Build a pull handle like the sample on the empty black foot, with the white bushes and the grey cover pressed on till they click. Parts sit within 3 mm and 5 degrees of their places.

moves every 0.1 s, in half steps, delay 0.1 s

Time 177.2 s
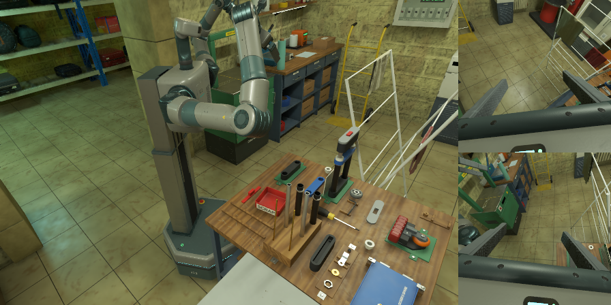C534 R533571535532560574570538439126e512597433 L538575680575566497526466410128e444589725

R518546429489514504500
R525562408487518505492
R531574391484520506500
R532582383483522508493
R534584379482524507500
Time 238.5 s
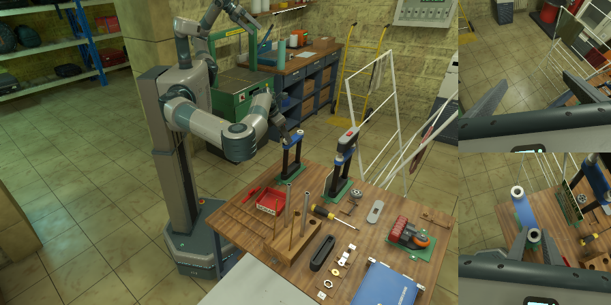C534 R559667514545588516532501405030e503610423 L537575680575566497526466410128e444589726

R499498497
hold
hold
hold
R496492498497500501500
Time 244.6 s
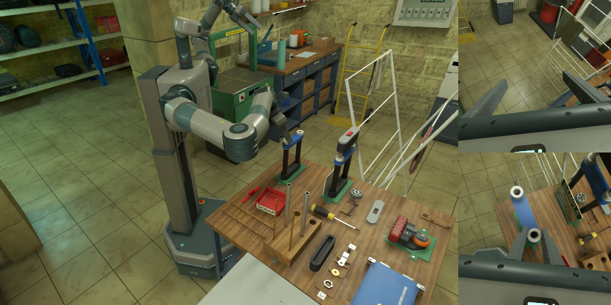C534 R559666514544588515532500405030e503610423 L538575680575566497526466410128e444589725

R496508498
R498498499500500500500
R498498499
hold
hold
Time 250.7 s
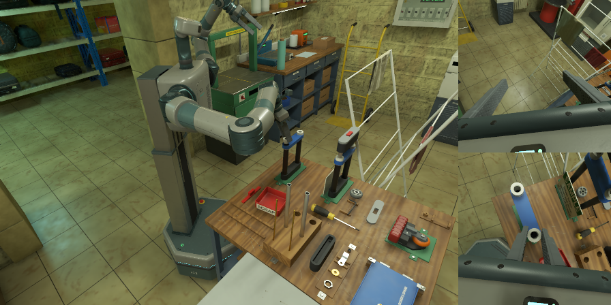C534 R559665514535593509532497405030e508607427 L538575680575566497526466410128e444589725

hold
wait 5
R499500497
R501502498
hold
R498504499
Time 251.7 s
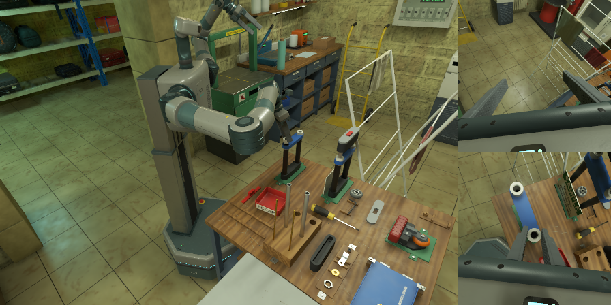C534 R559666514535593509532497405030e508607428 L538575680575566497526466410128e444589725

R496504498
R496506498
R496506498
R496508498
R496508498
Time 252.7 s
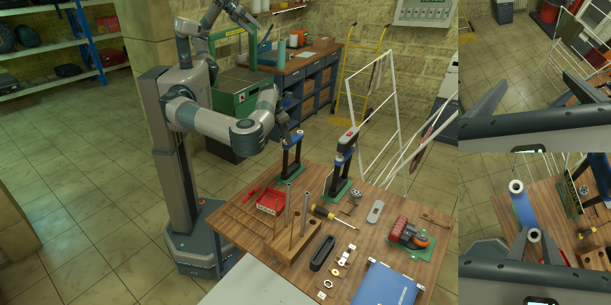C534 R559668514535593509532497405030e508608428 L538575680575566497526466410128e444589725

R496500498
R497502497
R497506497
R497506497
R496508498
R496506498
R496508498
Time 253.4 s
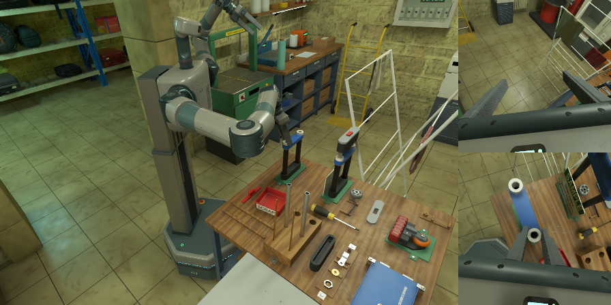C534 R559669514535593509532497405030e508609427 L538575680575566497526466410128e444589725

R496510498
R496514498
R496516498
R497518497
R497522497
R497524497
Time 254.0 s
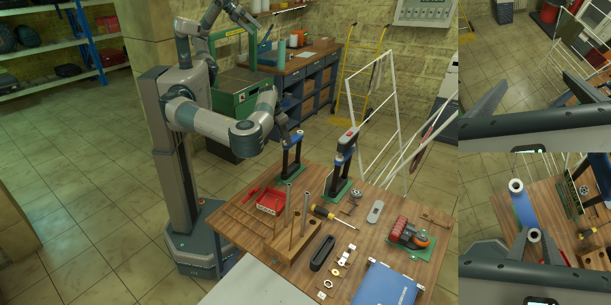C534 R559669514536593509532496405030e508610427 L537575680575566497526466410128e444589726

R496526498
R496530498
R497530497
R497500497499500502500
hold
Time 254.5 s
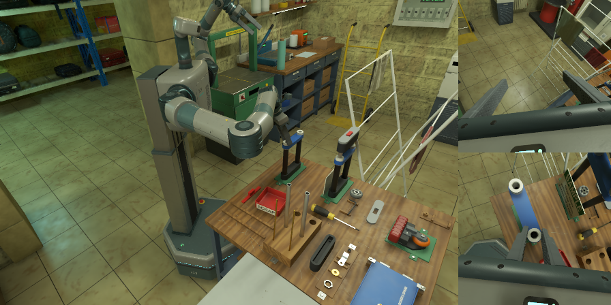C534 R559670514537593509532497405030e508610427 L537575680575566497526466410128e444589726

R499500497
hold
hold
hold
R495500498499500502518
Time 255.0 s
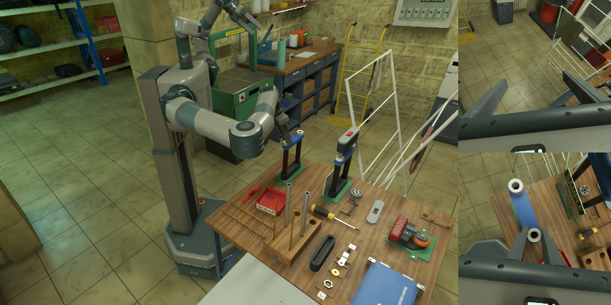C534 R559670514536593509532497405030e508610427 L538575680575566497526466410128e444589725

hold
hold
hold
hold
hold
hold
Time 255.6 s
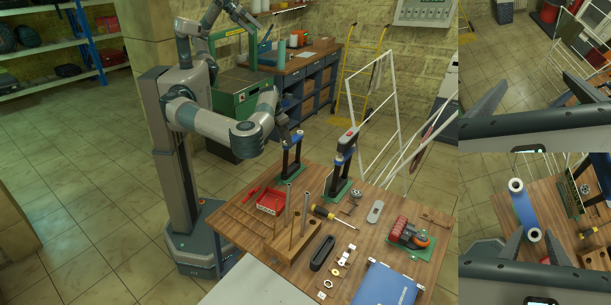C534 R559670514535593509532497405048e508610427 L538575680575566497526466410128e444589725

R498478499
R498460499
R498444499
R496444498
R496460498
R496476498
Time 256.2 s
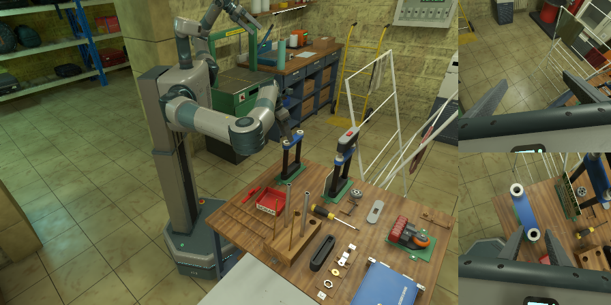C534 R559663514535593509532497405048e508606428 L538575680575566497526466410128e444589725

hold
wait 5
R498500499
hold
hold
B498497500
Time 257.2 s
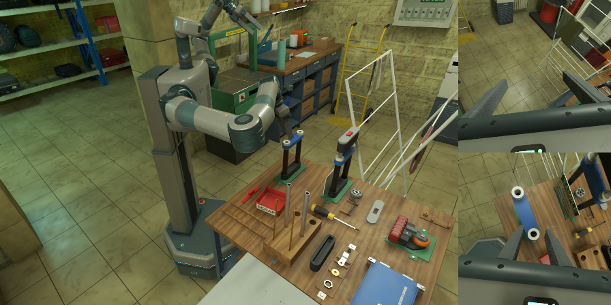C534 R559660514535593509532497405048e508604428 L538575680575566497526466410128e444589725

B492487500
B484473501
B478461502
B473453502
R492498492 B472451501
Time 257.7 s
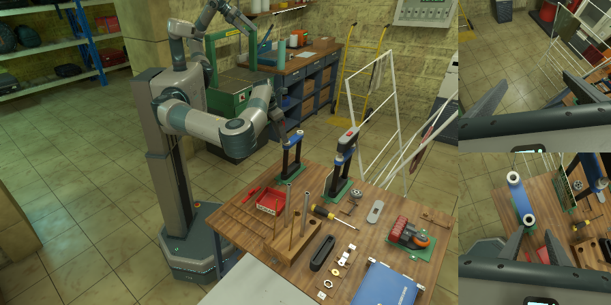C534 R549660504535593509532497405048e500604419 L527575670575566497526466410128e435588717

B474456501
B480465501
B487478501
hold
hold
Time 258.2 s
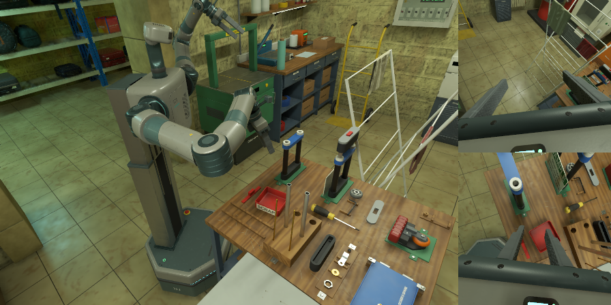C534 R534660487535593510533497406048e484605402 L511574653575566498527466410128e419589699

hold
hold
hold
hold
hold
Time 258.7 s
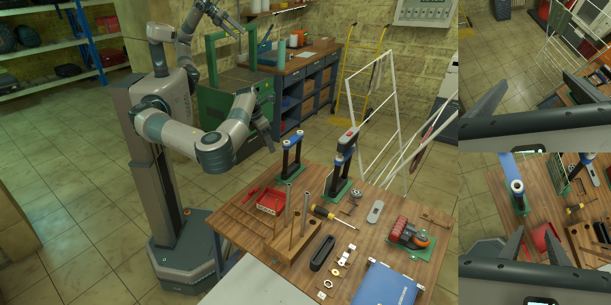C534 R535661489535593509533497406048e485605402 L513575655575566497527466410128e418589700

hold
hold
hold
hold
hold
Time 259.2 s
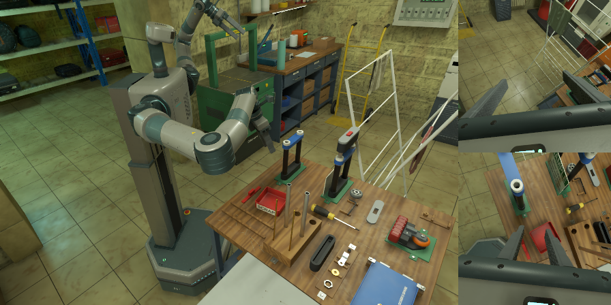C534 R535661489535593509533497406048e485605402 L513575655575566497527466410128e418589700

R501492478
R505484459501504498500
R510472428501506498500
R514462403502508496500
R516456385503508497500
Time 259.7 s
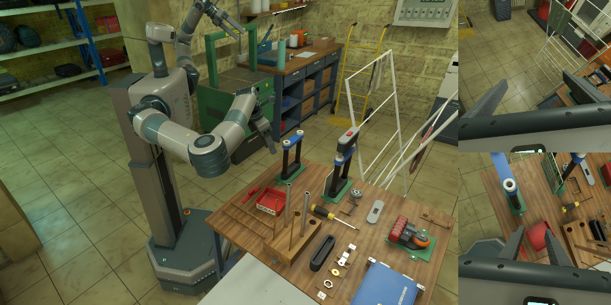C534 R536658482536593509531497405048e481604399 L513575655575566497527466410128e418589700

R518452375503510497497
R520450371502510496500e415490445
R521450369502510496500e418486453
R521450369502510496500
R521452369502510496500
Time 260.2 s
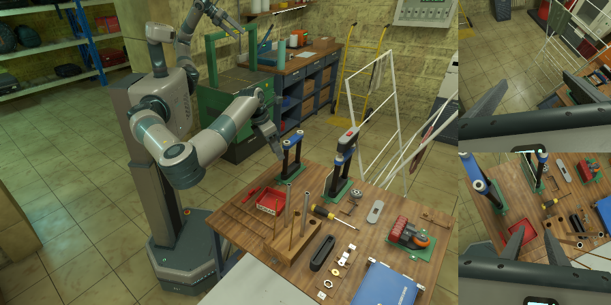C534 R540649458538592508525498403045e464603388 L512575655575566497527466410128e418589700

R521452369502512496500
R520460371502512496500
R518492385502512496500
R513528407502512496500
R507554440
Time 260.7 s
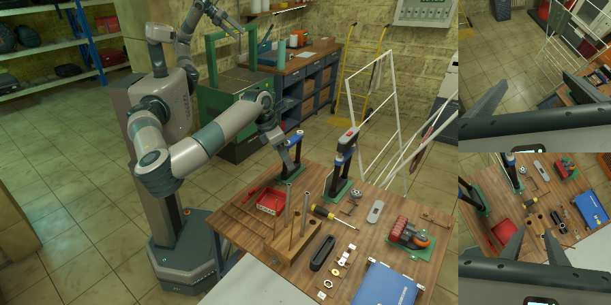C534 R545642433541591507517500402045e451603381 L512575654575566497527466410128e418589700

R503556469501506498500
R499540487
hold
R498506499
hold
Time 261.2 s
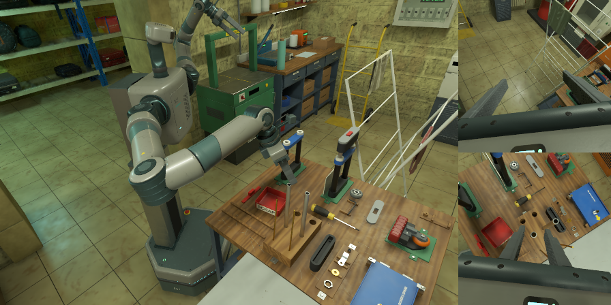C534 R545651427541591506514500401045e447608379 L512575654575566497527466410128e418589700

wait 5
R497498501
hold
hold
R500516500
R502536501499500497500
R500554500e495516498
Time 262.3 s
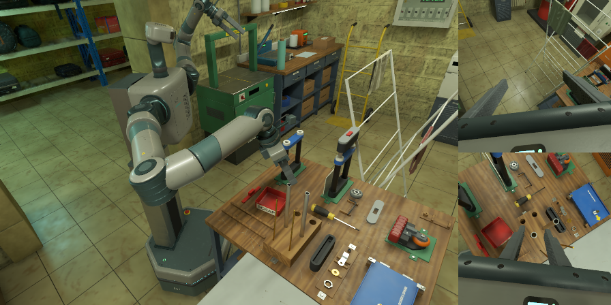C534 R546652427542591506514500401045e447608379 L512575654575566497527466410128e418589700

R498562499
R498560499
R498554499
R497538501
hold
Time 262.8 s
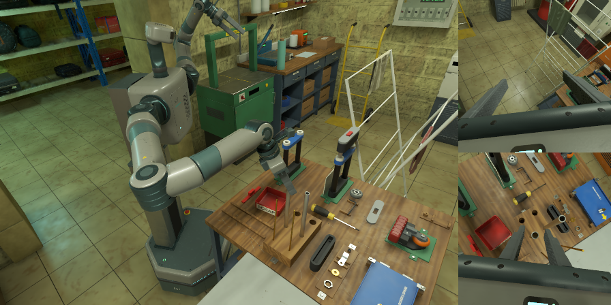C534 R546664427542590506514500401045e446612379 L512575654575566497527466410128e418589700

hold
hold
hold
R498498499500500500460
R498498499500500500460
R498498499500500500460
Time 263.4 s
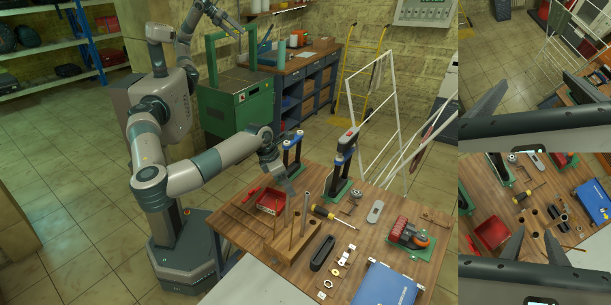C534 R546666427543590505514499401030e446613379 L512575654575566497527466410128e418589700

R497498501500500500485
hold
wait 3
R498476499
R498448499
R497410501
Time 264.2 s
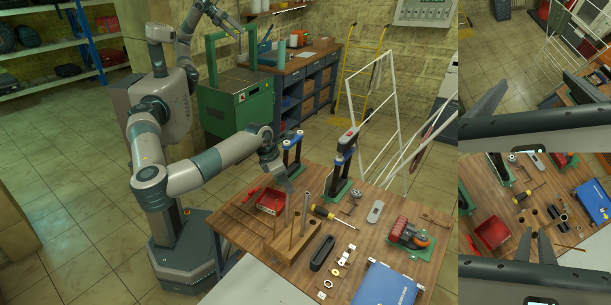C534 R546664427542590506514500401015e446613379 L512575654575566497527466410128e418589700

R499382506500502500500
R507370529e538440519
R515374555
R525392587500502500500
R532410610
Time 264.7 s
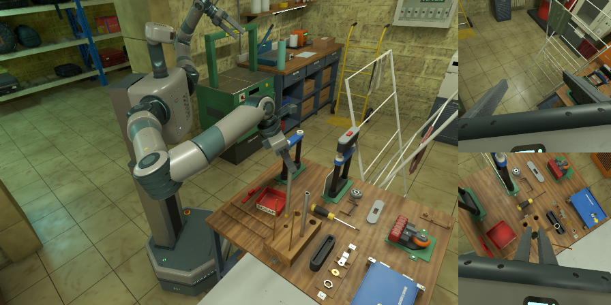C534 R547642432542590505513500401015e450604381 L512575654575566498527466410128e418589700

R537426625500504500500
R538432632
R537436634
R537436634501502498500e598442585
R537436634e593440591
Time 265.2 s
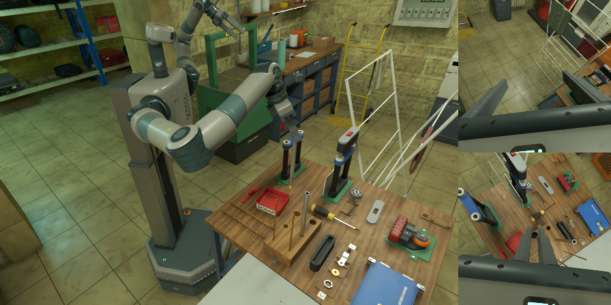C534 R555628457542591504511500401015e470594393 L513575655575566498527466410128e418589700

R538436632501502498500e588440598
R538436632501502498500e585444605
R540436633e580444612
R540436633501502498500
R538436632
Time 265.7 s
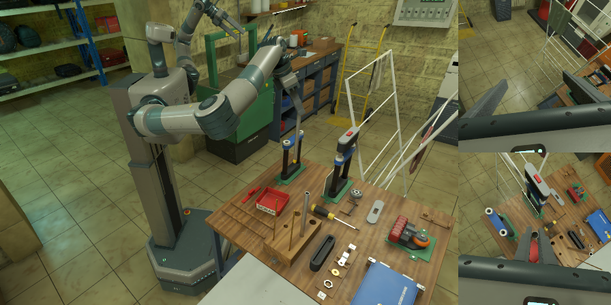C534 R564615484542591504510500400015e488582412 L513575655575566498527466410128e418589700

R536436632501502498500
R536436632501504498500
R536436632
R538436632
R537438634501502498500
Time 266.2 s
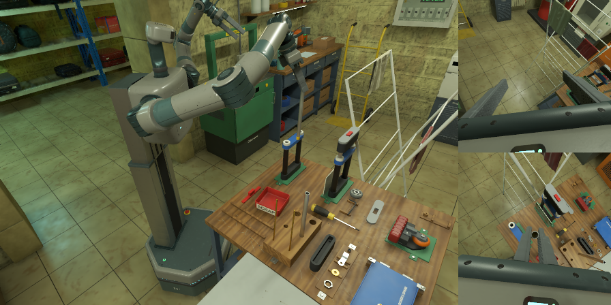C534 R572603510542591503508500400015e500571437 L512575655575566498527466410128e418589700

R537448630501502498500
R531490612
R524538585499504497500
R513566550
R506568522501502498500
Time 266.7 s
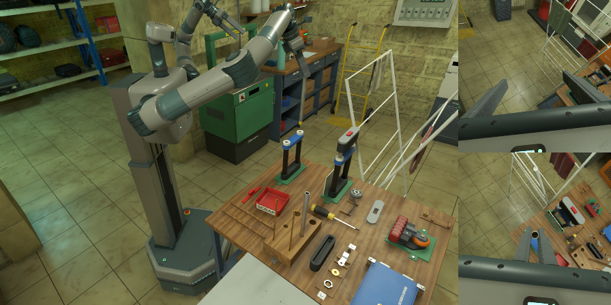C534 R579600534542591502506499400015e506566463 L512575655575566497527466410128e418588700

R499548506
hold
hold
R496500500
hold
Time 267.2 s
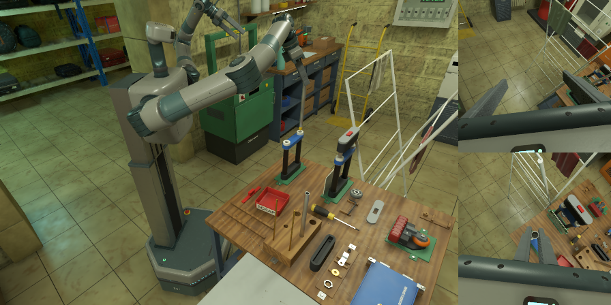C534 R580608535543590502505500400015e508571464 L512575655575566497527466410128e418588700

hold
hold
hold
R495496496
R496496494
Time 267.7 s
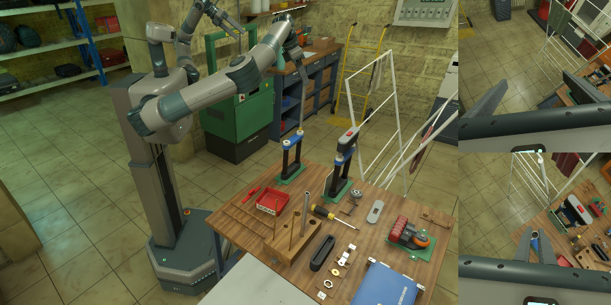C534 R580608535543590502505500400015e508571464 L513575655575566497527466410128e418588700

hold
hold
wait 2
R496500498
R496504500
R496508500
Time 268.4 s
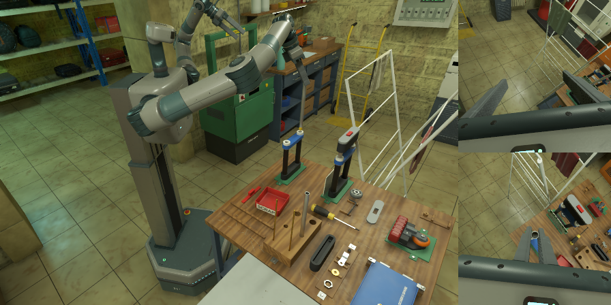C534 R580608535543590502505500400015e508571463 L512575655575566497527466410128e418588700

R497510501
R498510499
R497510497
R497510497
R497510497
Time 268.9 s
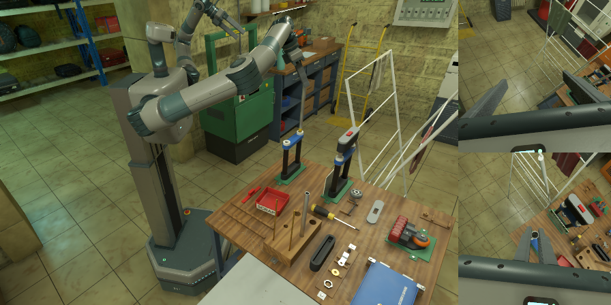C534 R580610535543590502505500400015e509572463 L512575655575566497527466410128e418588700

R496512498
R496512498
R496512498
R496510498
R496508498
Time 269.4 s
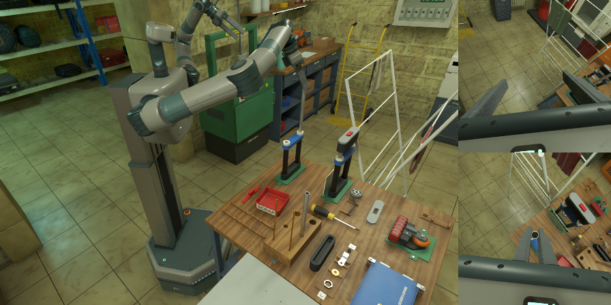C534 R580613535543590502505500400015e509573462 L512575655575566497527466410128e418588700

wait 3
R496498498
hold
hold
R496498498
hold
hold
R496518498
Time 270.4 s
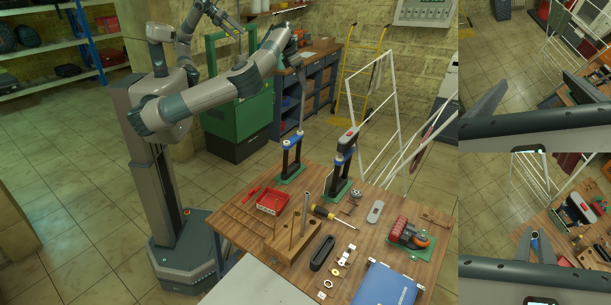C534 R580614535543590502505500400015e509574462 L512575655575566497527466410128e418588700

R496540498
R496568498
R496586498
R497600497
R496606498
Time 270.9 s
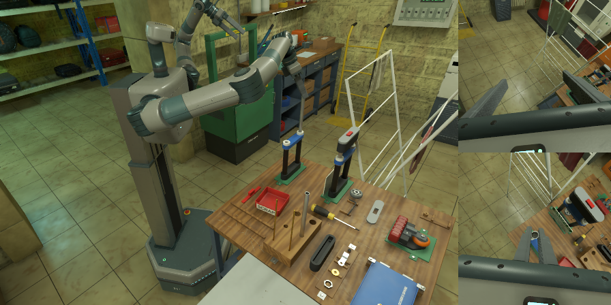C534 R580625535543590502505500400015e511579460 L512575655575566497527466410128e418588700

R496610498
R496610498
R496608498
R496606498
R496594498
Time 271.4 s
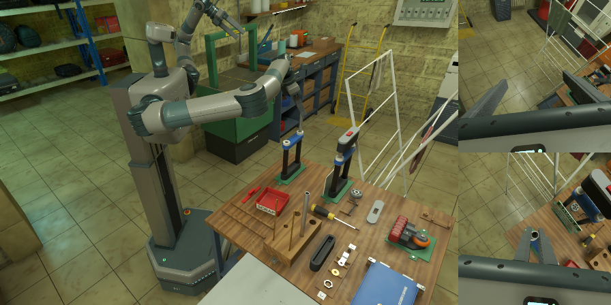C534 R580647535543590502505500400015e514591457 L512575655575566497527466410128e418588700

R496578498
R496560498
R496548498
R496532498
hold
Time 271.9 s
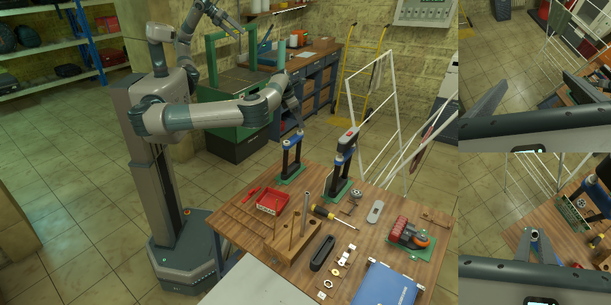C534 R580662535543590502505500400015e515600456 L512575655575566497527466410128e418588700

hold
hold
hold
R496498498500500500517
hold
hold
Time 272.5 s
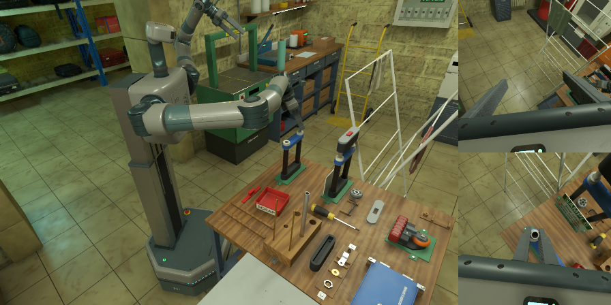C534 R580663535543590502505500400031e515602456 L512575655575566497527466410128e418588700

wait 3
R497476497
R497450497e495464502
R498414495e492446503
R495392487500500500503
R489392456
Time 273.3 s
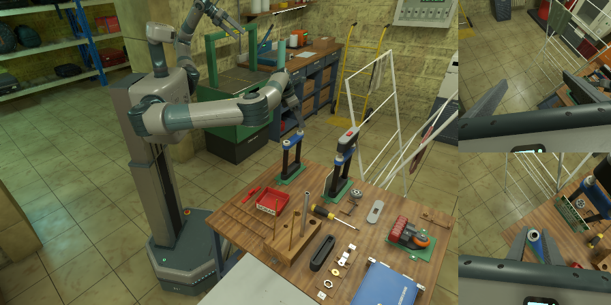C534 R580658535543590502505500400032e515597456 L513575655575566497527466410128e418589700

R483410420500498500500
R478440386
R476466367
R473484357500498500500
R472490354
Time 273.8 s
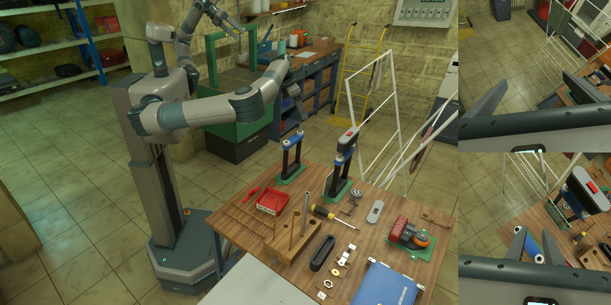C534 R577642520543590503506500400035e509589443 L512575655575566497527466410128e418588700

R472494354500498500503
R472494356
R472494354e429510392
R471494354e423508396
R471494354500500500500
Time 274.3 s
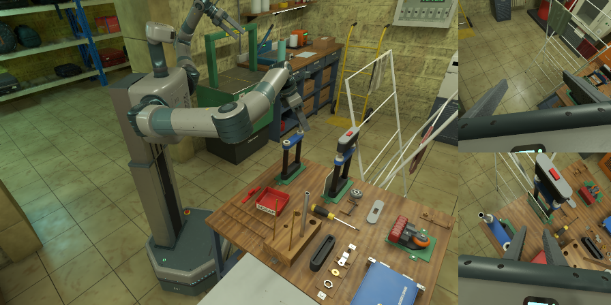C534 R572640492543590503507500400038e496591419 L512575655575566497527466410128e418589700

R472494354500498500503
R472494354
R472494354
R472494354
R473494353e412516431
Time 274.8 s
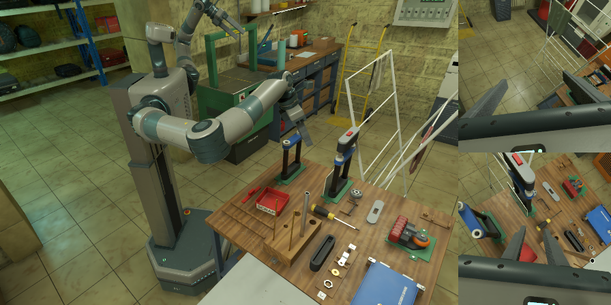C534 R567639463543590504508500400041e480594400 L512575655575566497527466410128e418589700

R473494353499500497500e414512438
R472492354499498497503
R472494354
R471502358
R476530376
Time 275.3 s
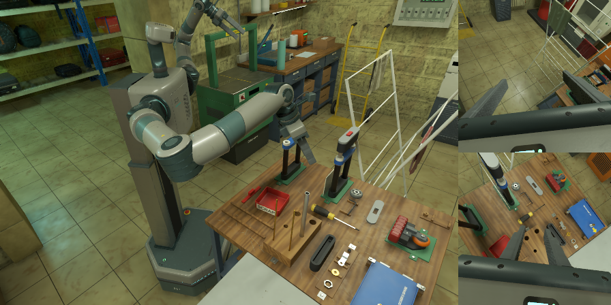C534 R562638434544590504509500400044e462598387 L512575654575566497527466410128e418589700

R480558402
R487572435500500500500
R491568466
R495544487
R496522498
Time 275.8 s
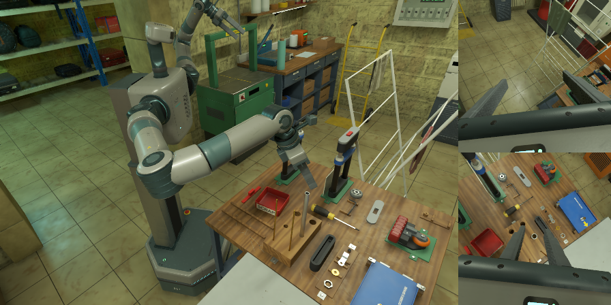C534 R559648415544590505510500400044e452605381 L512575654575566497527466410128e418589700

hold
hold
hold
hold
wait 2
R499498502
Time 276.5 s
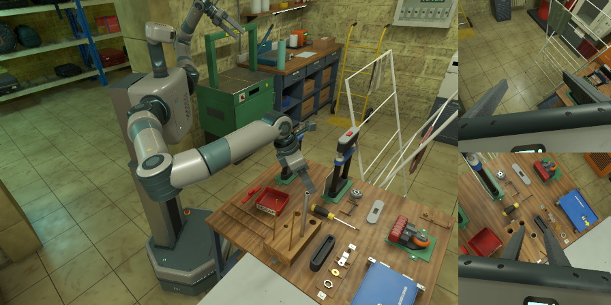C534 R559651415544590504510500400044e451606381 L512575654575566497527466410128e418589700

hold
hold
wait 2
R498518499
R498536499
R498556499
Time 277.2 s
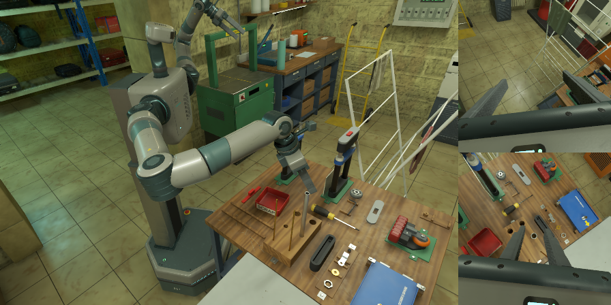C534 R559652415544590504510500400044e451606381 L512575654575566497527466410128e418589700

R498562499e495516498
R498560499e497518497
R498552499
R498534499
hold
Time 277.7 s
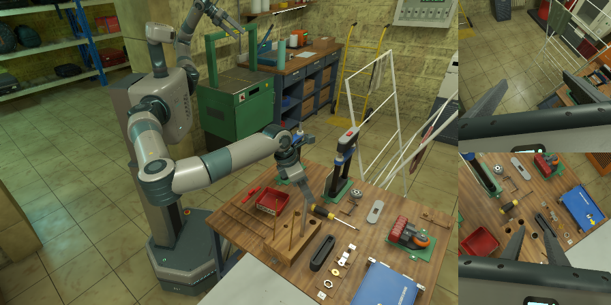C534 R559663415544590504510500400044e451610380 L512575654575566497527466410128e418589700

hold
hold
hold
R496498500500500500460
R496498500500500500460
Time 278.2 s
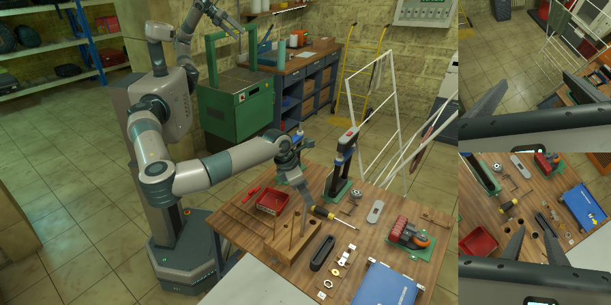C534 R559666415544590504510500400044e451611380 L512575654575566497527466410128e419589700

R497498501500500500460
R498498499500500500485
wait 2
R497476501
R497450501
R497412501
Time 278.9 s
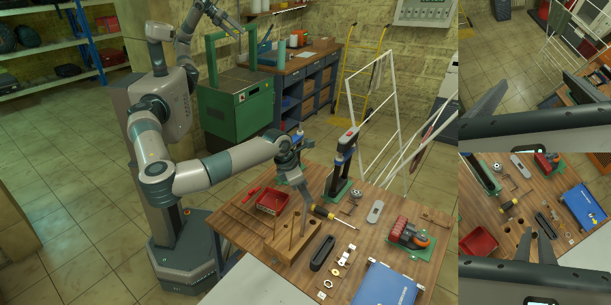C534 R559665415544590504510500400015e451611380 L512575654575566497527466410128e419589700

R497384507500498500500
R499370528
R497372556498496499500
R499388587498496499500e543444526
R497404610498496499500e550446531
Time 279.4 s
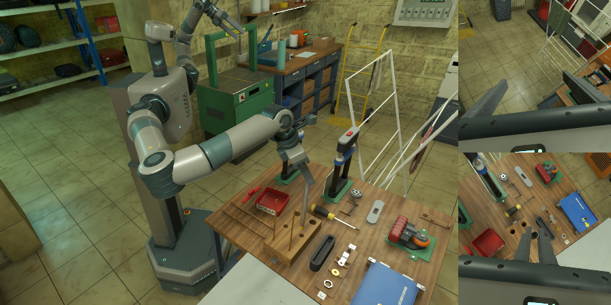C534 R559645419544590505511500401015e454603382 L512575654575566498527466410128e418589700

R497418626500496500500e561444540
R498424634500496500500
R498428634500494500500
R497430636
R497430636
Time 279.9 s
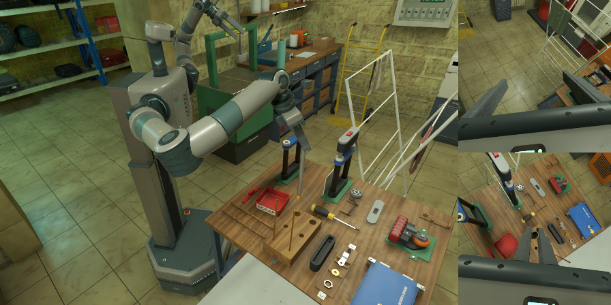C534 R559628442544590505513499401015e465592390 L512575654575566498527466410128e418589700

R498430634503496499500
R498430634e564440572
R496428634500494500500
R496428634500494500500
R495428635
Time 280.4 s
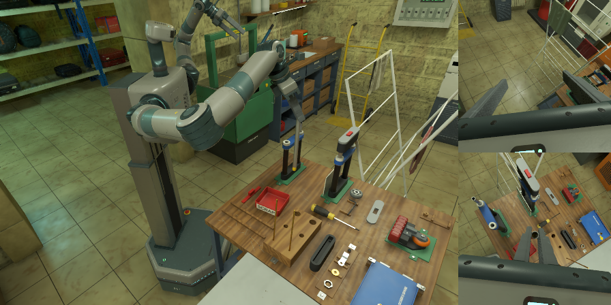C534 R559614469544590507516500401015e479581403 L512575655575566497527466410128e418589700

R496430634501496498500
R498432634501496498500
R498432634501496498500
R497442632501496498500
R496484614501494498500
